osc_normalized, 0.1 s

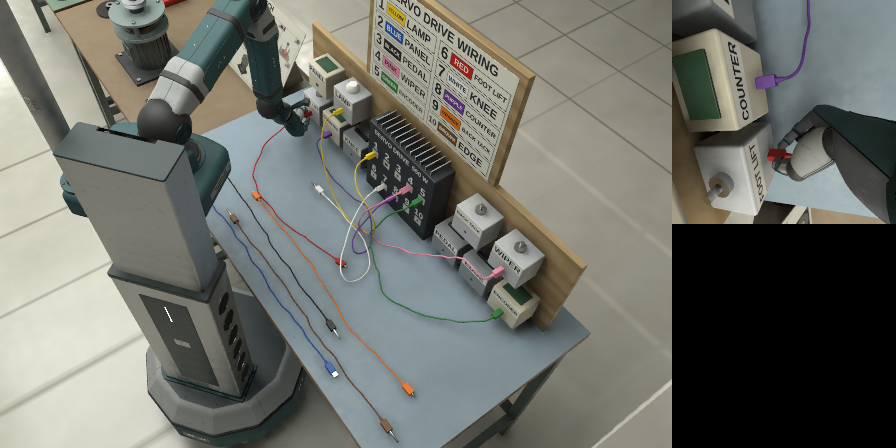R 573 -139 857, 95 -7 -30, -31 -16 -94, 4, tips 11 35 123, 15 65 126, 6 45 63. Base. Camera -734 -624 2158, 57 17 -80, 29 -96 0

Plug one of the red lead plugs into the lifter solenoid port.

[-0.078, 0.017, 0.024, 0.000, 0.000, 0.000, 0.70, 0.011, -0.017, 0.003, 0.000, 0.008, -0.003, 0.000, -0.003, 0.013, 0.000, 0.000, 0.000]
